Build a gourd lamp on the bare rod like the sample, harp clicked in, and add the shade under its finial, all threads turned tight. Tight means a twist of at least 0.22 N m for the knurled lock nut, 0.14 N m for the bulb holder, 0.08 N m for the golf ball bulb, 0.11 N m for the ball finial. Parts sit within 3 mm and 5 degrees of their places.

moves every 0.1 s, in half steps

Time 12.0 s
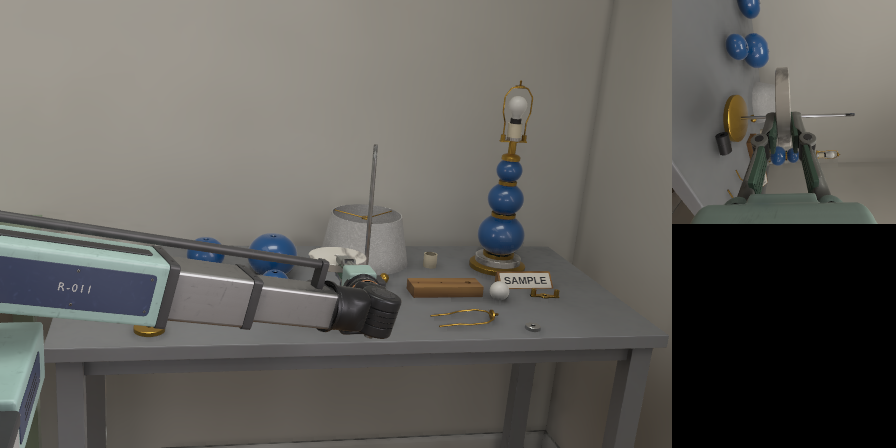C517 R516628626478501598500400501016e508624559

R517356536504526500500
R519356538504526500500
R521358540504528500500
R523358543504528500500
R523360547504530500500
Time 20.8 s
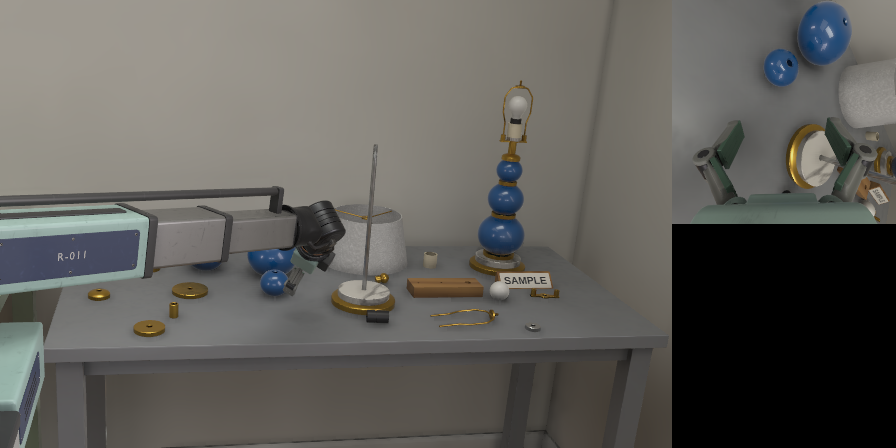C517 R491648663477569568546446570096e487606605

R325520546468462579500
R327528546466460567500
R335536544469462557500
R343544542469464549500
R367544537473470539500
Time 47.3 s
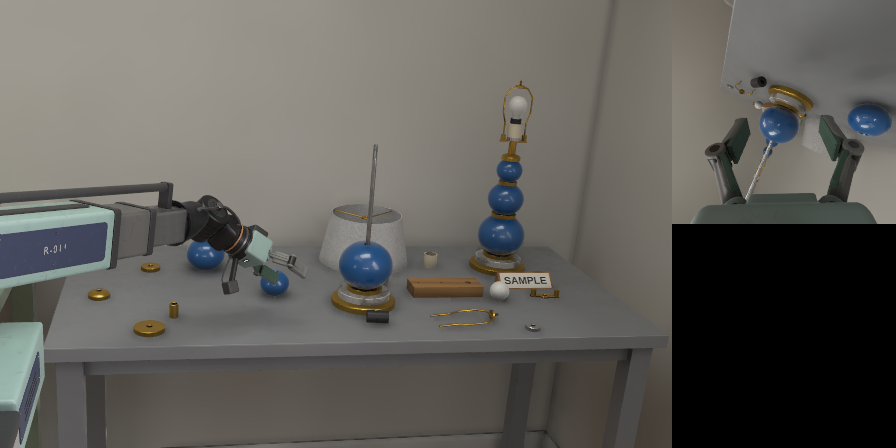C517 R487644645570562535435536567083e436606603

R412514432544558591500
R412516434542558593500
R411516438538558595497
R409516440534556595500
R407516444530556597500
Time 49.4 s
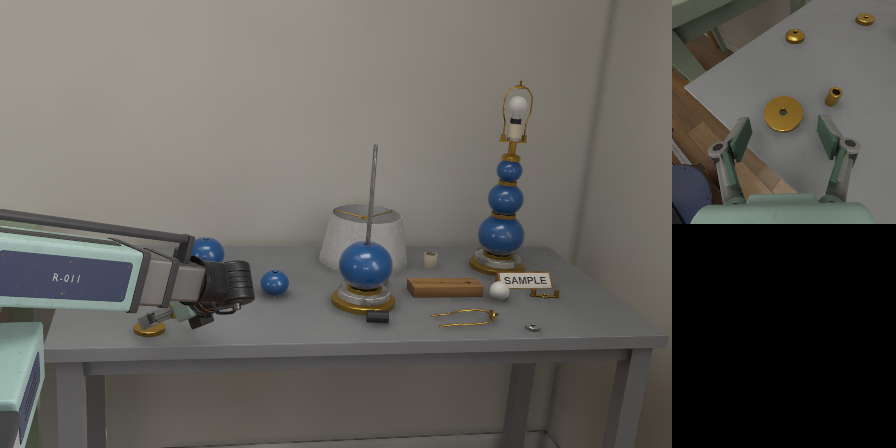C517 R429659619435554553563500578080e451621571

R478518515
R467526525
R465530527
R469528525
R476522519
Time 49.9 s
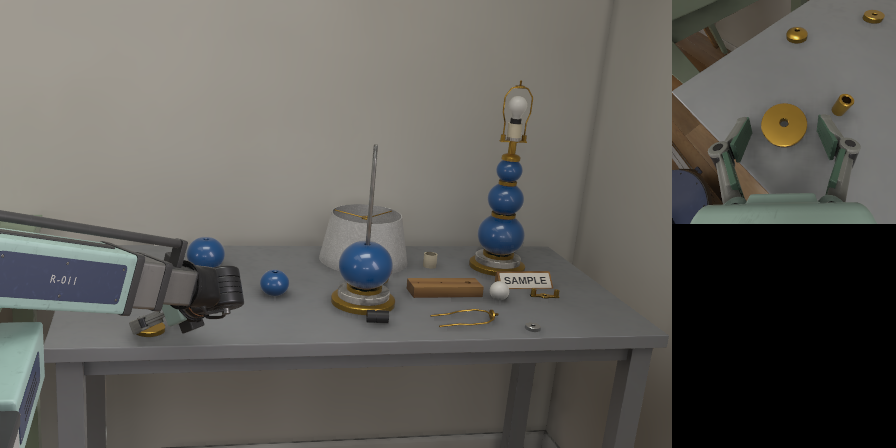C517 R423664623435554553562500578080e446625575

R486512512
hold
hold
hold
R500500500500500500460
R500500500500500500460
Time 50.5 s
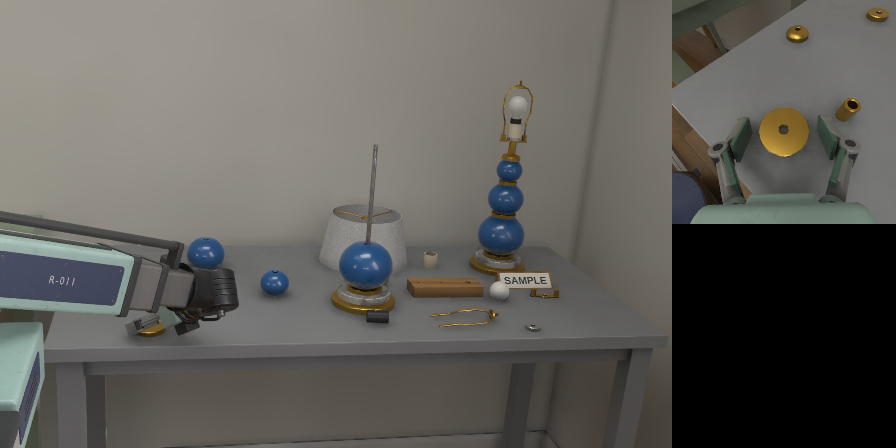C517 R421666625435554553562500578080e445626576

R500500500500500500460
hold
R500500500500500500460
R500500500500500500490
R500500500500500500490
R500500500500500500490
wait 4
R500482500
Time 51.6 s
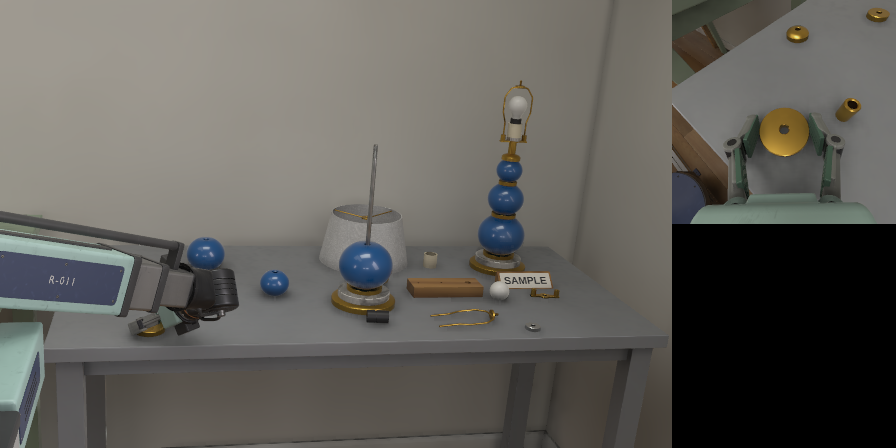C517 R421666625435554553562500578061e445626576

R500462502
R508436506502500498500
R520416512504502496500
R545396525508504494500
R571382540510506494500
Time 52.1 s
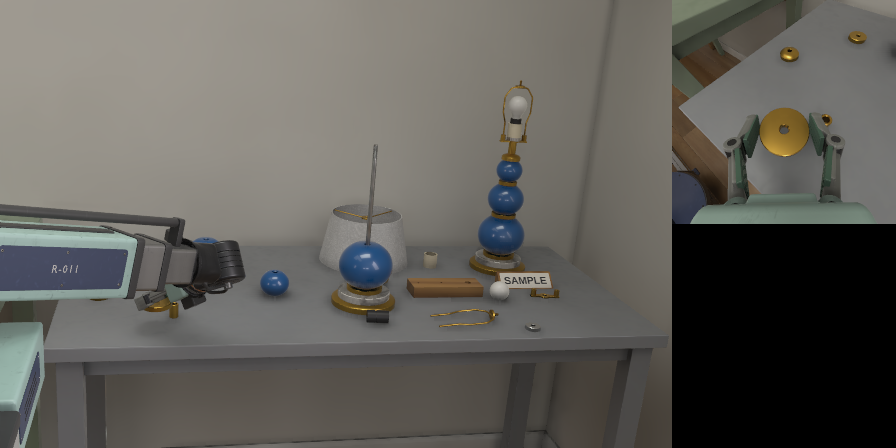C517 R426651627437555555563496577061e446616576

R593376552512506492500
R607376558512506494500
R615376559510508494500
R619378559510508494500
R621380559508508494500
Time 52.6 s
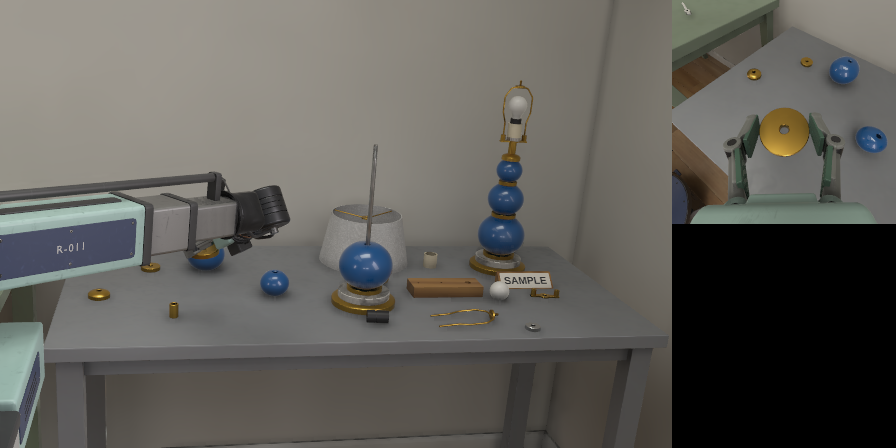C517 R448625639442554561566488574061e462596584

R621382559508508494500
R621382557506508496500
R623382557506508496500
R623382557
R627384555504506498500
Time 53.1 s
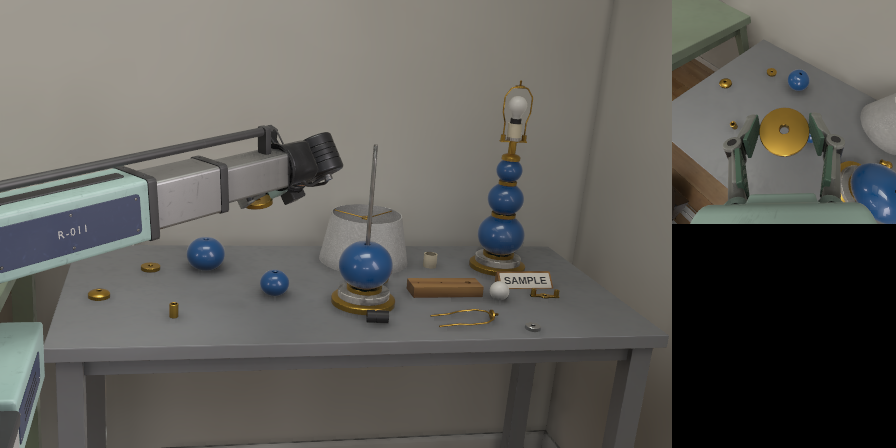C517 R472602651447553566569483570061e483576595

R627388555502506500500
R629392555500506500500
R633394557498506502500
R635398561496506504500
R639408563494506506500
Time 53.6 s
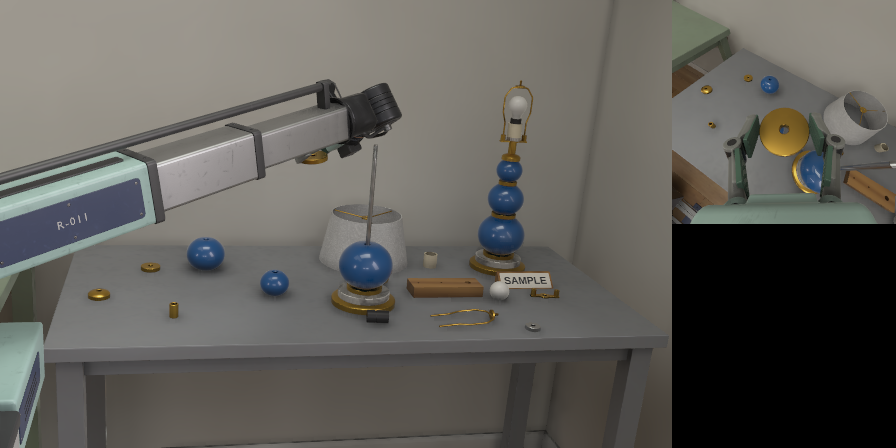C517 R499580663449554567572485567061e507556607

R643418565492504508500
R642440567490504510500
R634460567488502514500
R611488559488502514500
R581506544490502512500
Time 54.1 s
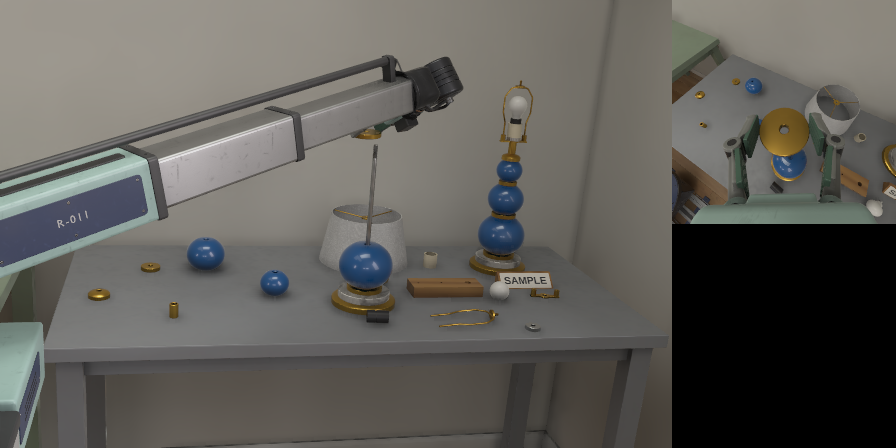C517 R525570676446555564574496567061e536544623

R547512527494502508500
hold
hold
hold
hold
R500508500
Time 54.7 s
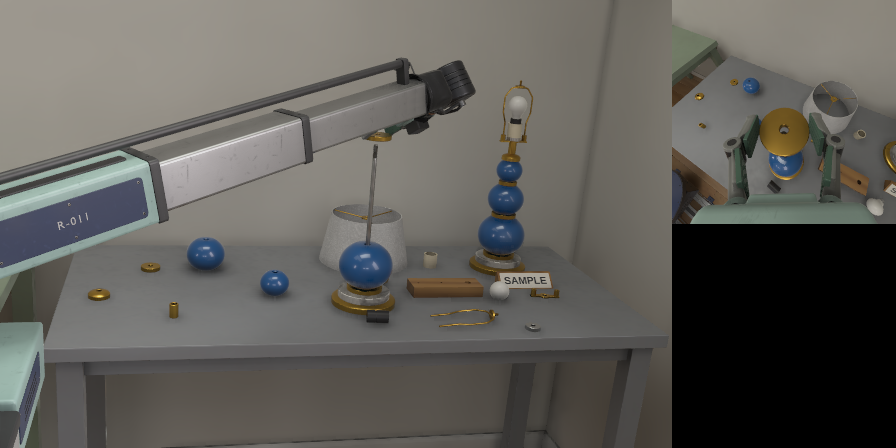C517 R530572679445554563575499566061e542546627

R500518502
R500526502
R500530500
R500542500
R500558500
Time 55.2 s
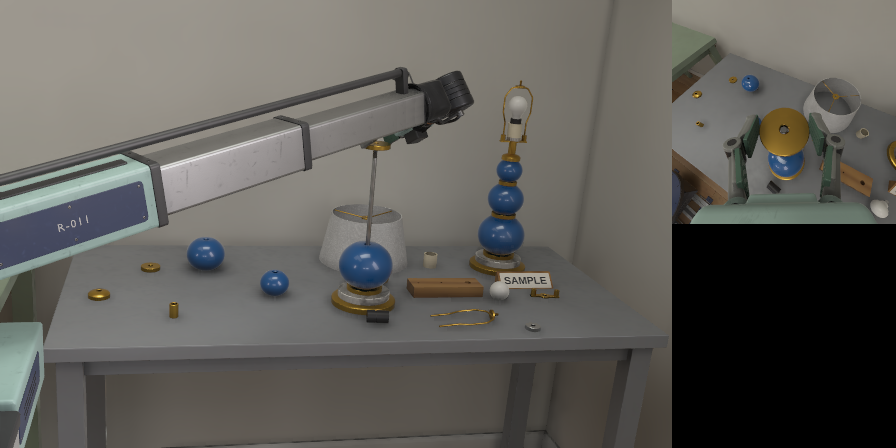C517 R529578679445554563575499566061e542550627

R502582502
R502598500
R502612500
R502616500
R502618502
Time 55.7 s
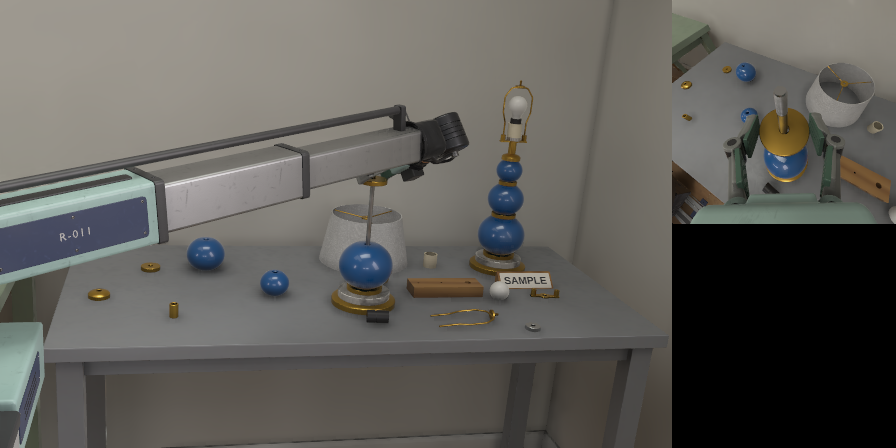C517 R529598679444554563575499566061e542568627

R502618500
R502618502
R502618500
R502608500
R502598500
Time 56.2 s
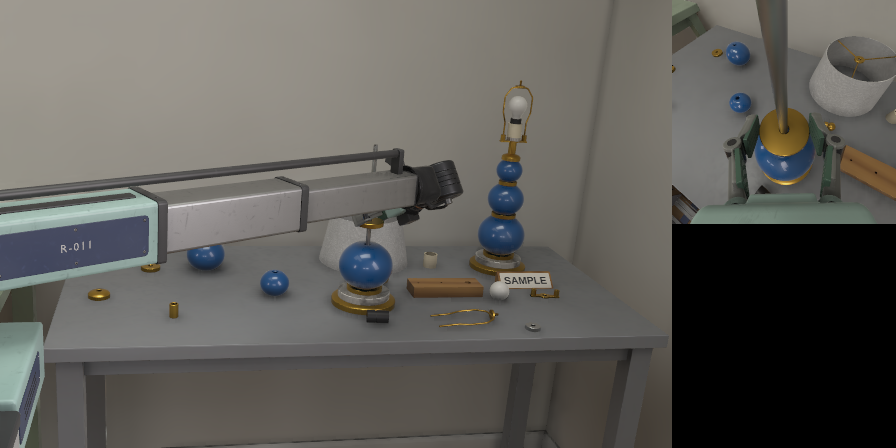C517 R529622679444554563575500566061e542589627

R502576502
R502554502
hold
R502514500
hold
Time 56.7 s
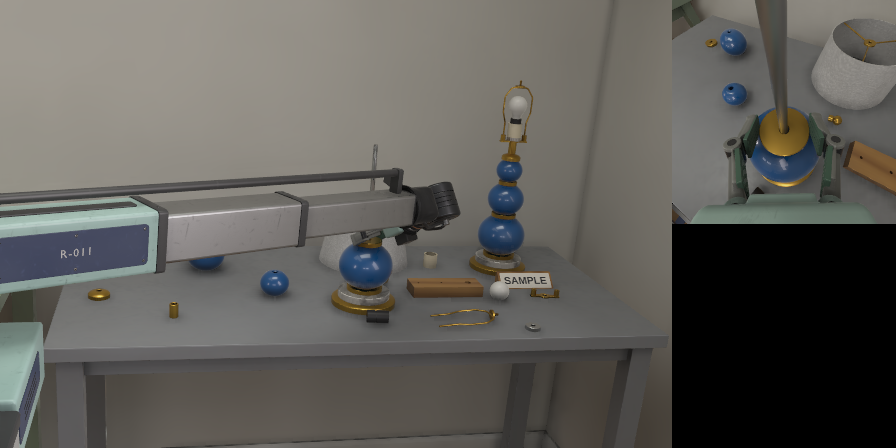C517 R529631679444554563575500566061e542598627

R502500500500500500500
hold
hold
R502500502500500500517
hold
hold
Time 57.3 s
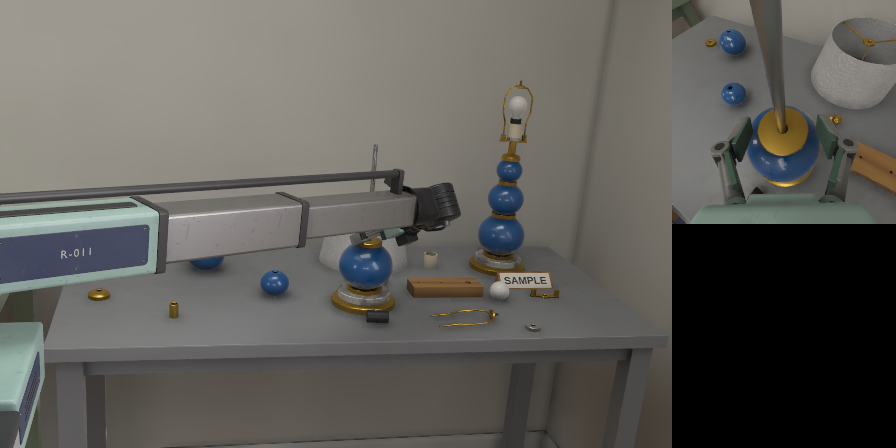C517 R530631679444554563575500566078e542599627

hold
R504492492
R514482480
R525470467
R529462455502504498500
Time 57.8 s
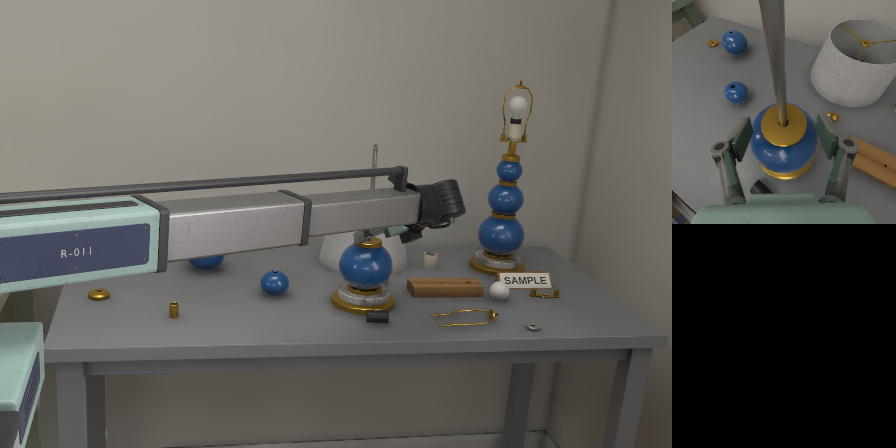C517 R532628676444554563575500566078e544597625

R507452442506510496504
R466444431512520492500
R416442434516526490510
R375444449518526490500
R353452473518522492505
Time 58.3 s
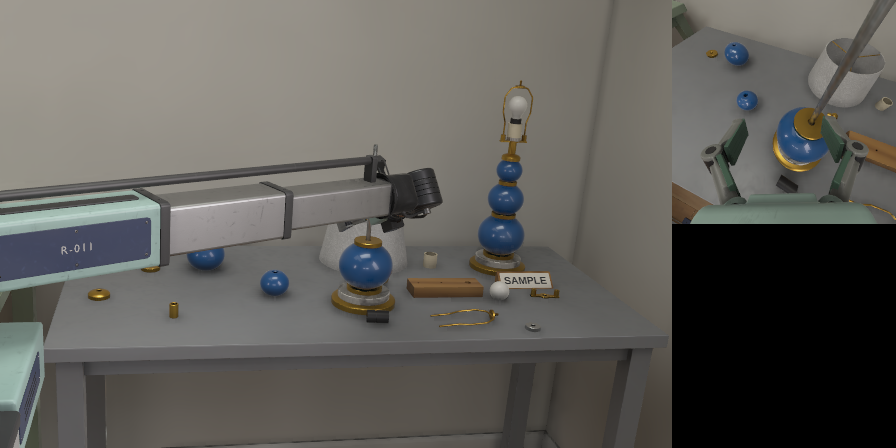C517 R520617664457551575583490555090e529589607

R340460492518516494500
R336468506516510496500
R334472516514506496503
R333476524514504498500
R333476528512500498500
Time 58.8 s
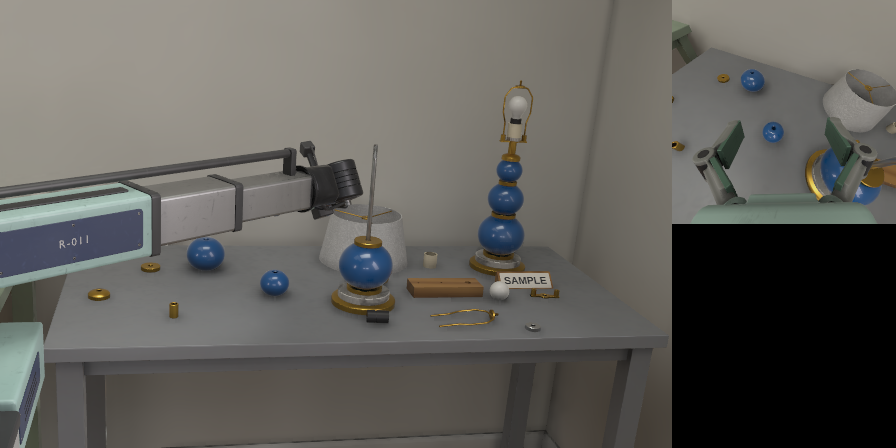C517 R487611666463543582586482548096e493586601

R333478528512498500500
R333478530512496500500
R333478528510494500500
R333476528510492500500
R333474526510492500500
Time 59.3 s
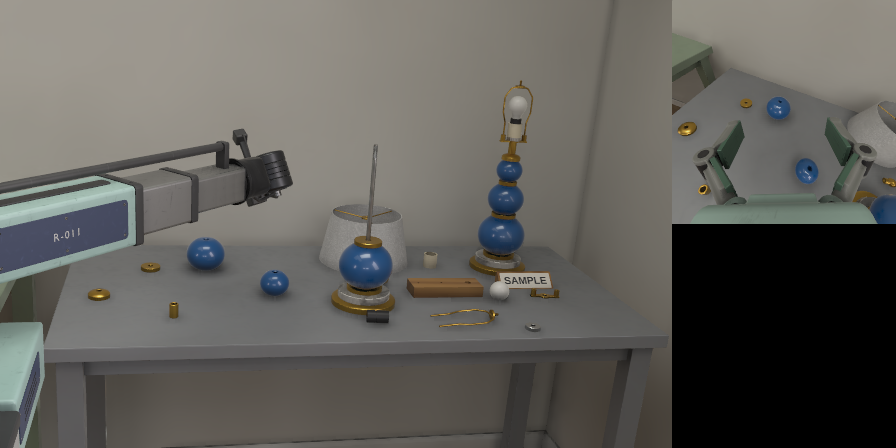C517 R452606671461537584584478549096e463585603

R331474524510490502500
R331474520510490502500
R332472518510488502500
R336472514510488502500
R344472510508488502500
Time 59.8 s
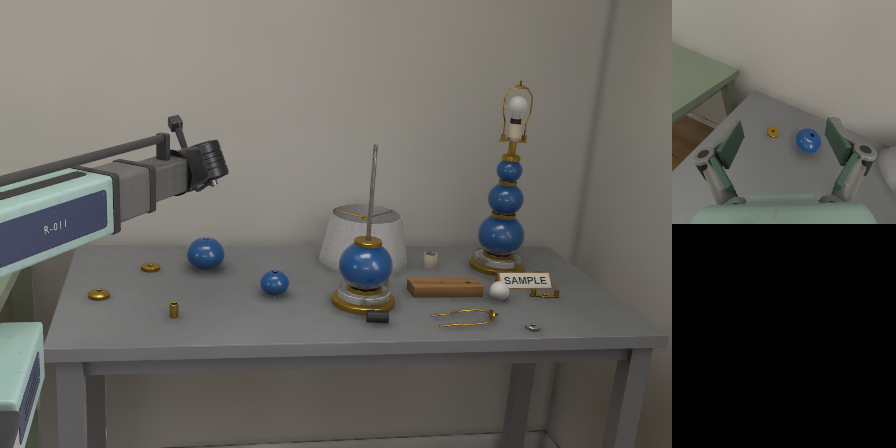C517 R418600675454531583581476554096e436584605

R364474507508488502500
R392478504506490500500
R426486502
R460492501502496500500
hold
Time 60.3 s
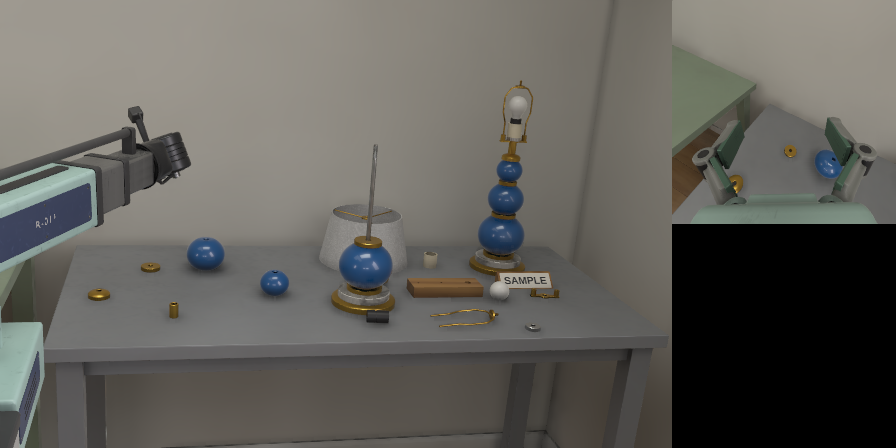C517 R400597676450528582578474557096e421582605

hold
hold
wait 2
R500494500e500494500
R500482500e500482500
R500466500e500466500
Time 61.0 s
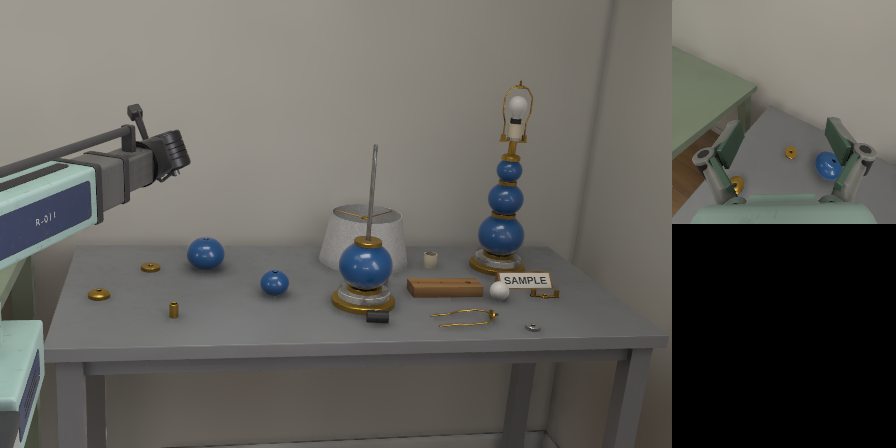C517 R400595676450528582578474557096e421581606

R500450500e500450498
R500436500e502438500
R500436500e502438500
R500440500e502442500
R500452500e500452500
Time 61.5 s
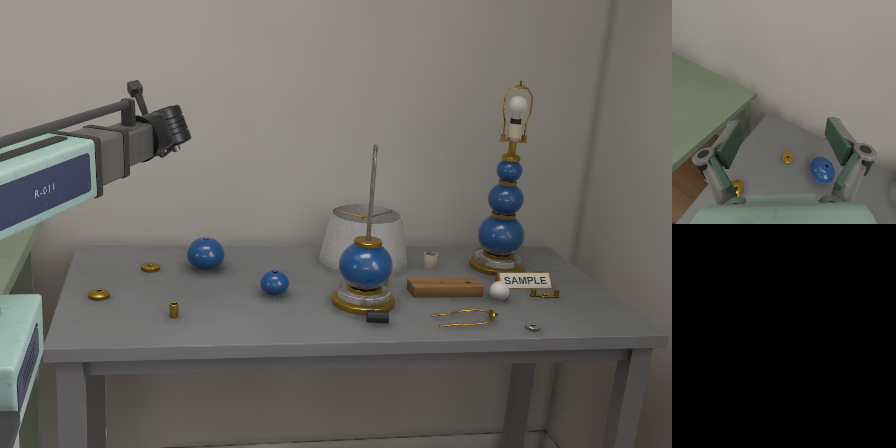C517 R400583676450528582578474557096e421570606

R500456500e500456500
R500456500e502456500
R500452500e500452500
R500450500e500450500
R500448500e502450500
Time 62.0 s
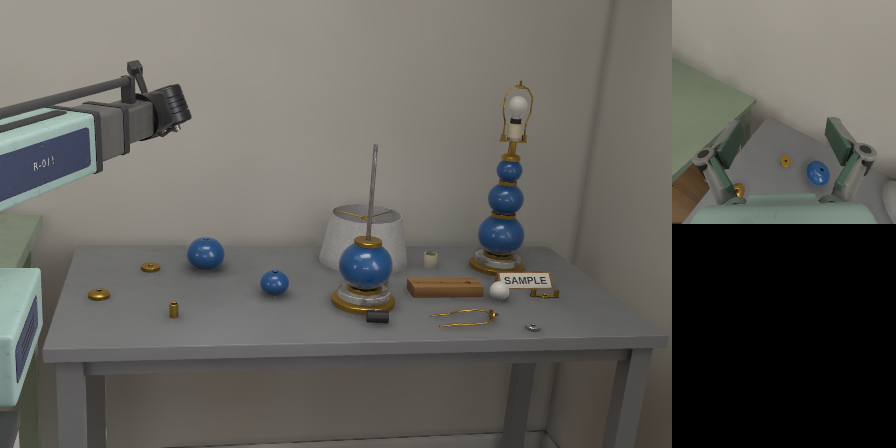C517 R400574676450528582578474557096e421560606

R500458500e500458500
R500460500e500460500
R500460500e500460500
R500460500e500460500
R500460500e500460500
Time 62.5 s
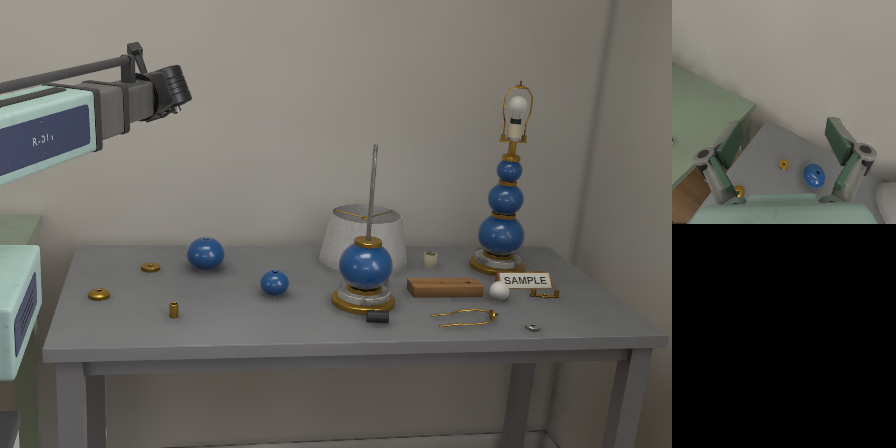C517 R400565676450528582578474557096e421551606

R500462500e500460498
R500468500e500466500
R500480500e500478500
hold
hold
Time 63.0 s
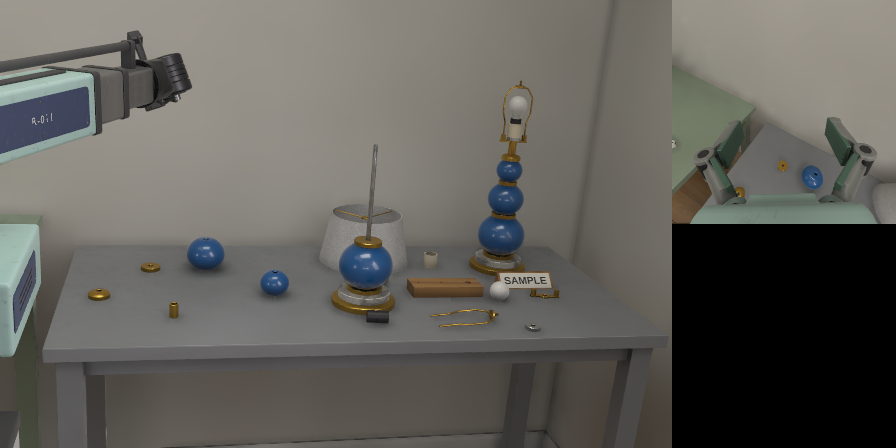C517 R400560676450528582578475557096e421546606

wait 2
B500499500
B500495500
B500490500
B500485500
B500479500
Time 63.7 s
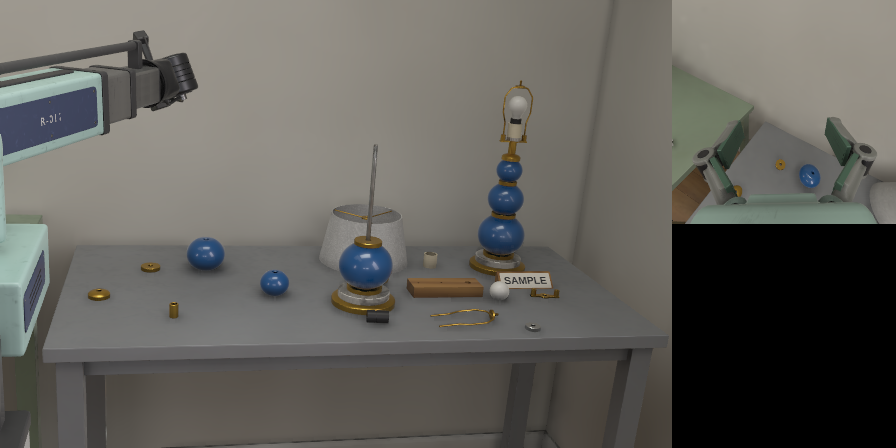C517 R404560676450528582578474557096e424545606

B500474500
B499469499
B499465499
B500460500
B500456500
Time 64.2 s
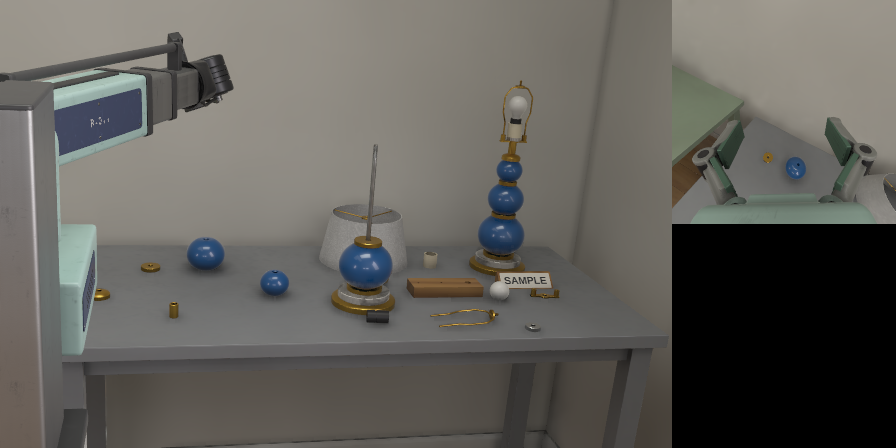C517 R421560680450528582578474557096e442545610

B500452499
B500448499
B499444500
B499440500
B500437499
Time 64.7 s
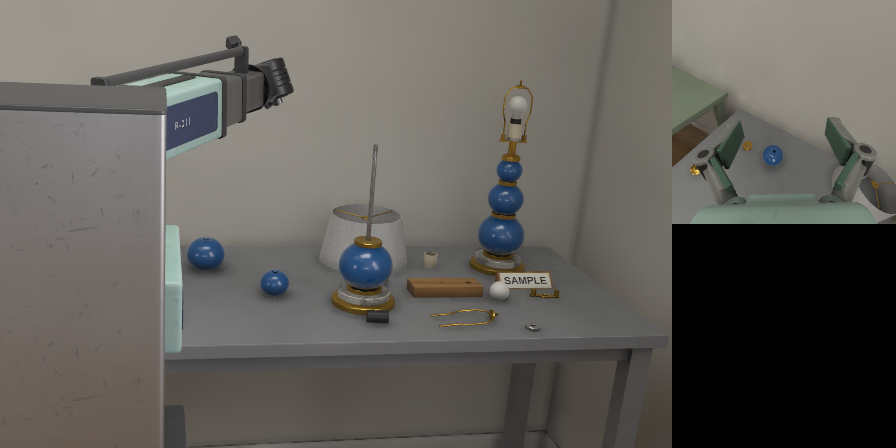C517 R450560685450528582578474557096e471545615

B500435499
B499433499
B499431499
B500429499
B500427500
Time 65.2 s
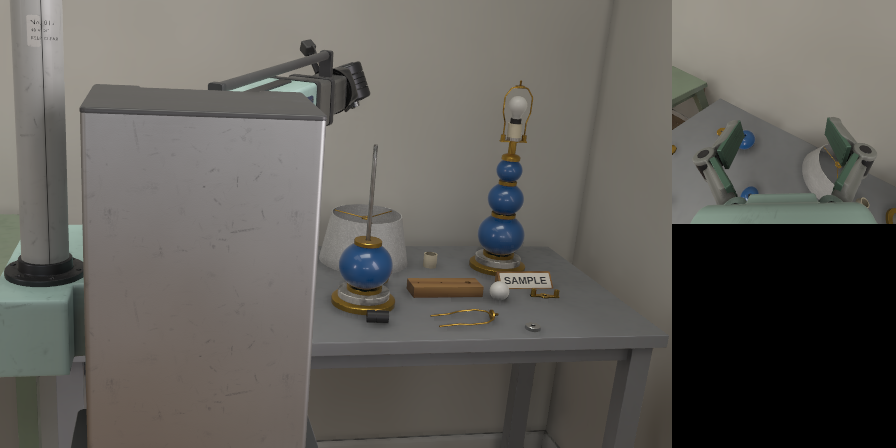C517 R487560693450528582578474557096e507545622

B500426500
B500425499
B500425499
B500426499
B500427499
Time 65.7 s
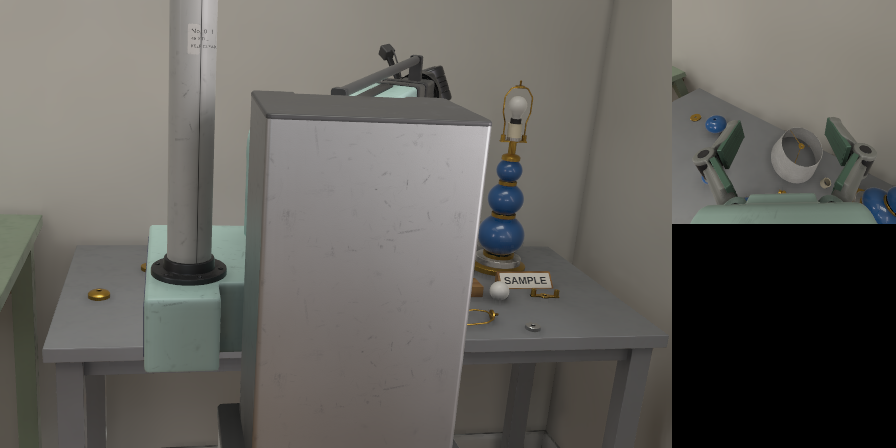C517 R528560701450528582579475556096e547545630

B500427499
B500428499
B500430500
B500432500
B500434499
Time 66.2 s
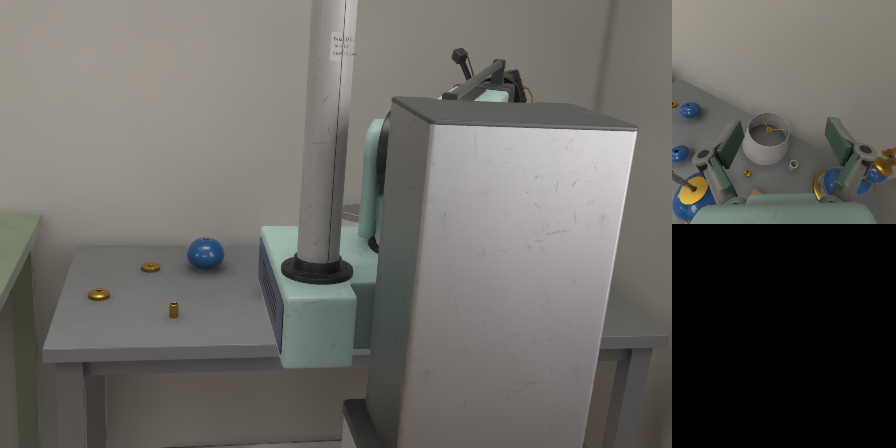C517 R566560708450528582579474556096e586545638

B500437499
B500440499
B500443500
B501446500
B501450499
